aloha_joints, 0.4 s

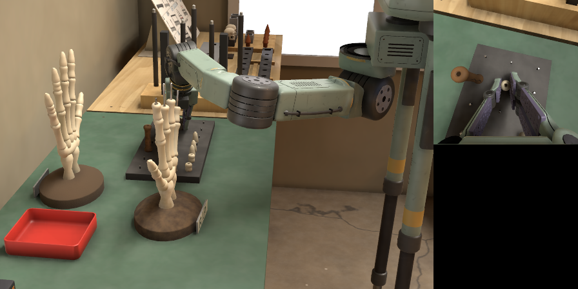R joints -52 99 87 114 74 62 14, 702 -153 846, 13 -45 -88, -96 -27 0, 16. Torso joints 587. Base. Camera 386 1456 1491, 12 -91 -40, -99 -14 1
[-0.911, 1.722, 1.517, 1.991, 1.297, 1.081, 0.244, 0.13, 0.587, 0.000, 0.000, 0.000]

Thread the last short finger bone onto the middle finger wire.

[-0.913, 1.736, 1.493, 1.984, 1.274, 1.098, 0.246, 0.07, 0.588, 0.000, 0.000, 0.000]
